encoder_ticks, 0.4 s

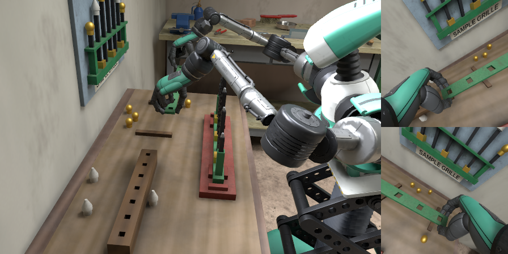R joints 109 68 -69 94 82 -77 27, 614 -331 191, 1 12 -99, 100 2 1, 25, tips 15 25 124, 24 66 125, 6 66 125, -10 43 56, -22 41 51. L joints 123 37 -86 98 74 -80 67, 606 61 191, 1 -13 -99, -100 -3 -1, 25, tips 15 -25 124, 24 -66 126, 6 -66 125, -10 -43 56, -22 -41 51. Torso joints 130. Base. Camera 497 935 615, 5 -88 -48, -100 -8 5
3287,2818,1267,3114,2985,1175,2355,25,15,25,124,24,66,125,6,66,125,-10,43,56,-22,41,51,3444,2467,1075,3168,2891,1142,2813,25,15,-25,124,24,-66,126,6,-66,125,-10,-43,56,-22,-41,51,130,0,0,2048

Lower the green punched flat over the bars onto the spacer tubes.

3369,2823,1318,3249,3021,1038,2493,11,15,38,121,23,59,123,6,59,123,-10,43,56,-21,41,51,3510,2597,1156,3283,2991,1038,2777,11,16,-38,121,23,-56,124,6,-60,123,-10,-43,56,-21,-41,51,130,0,0,2048
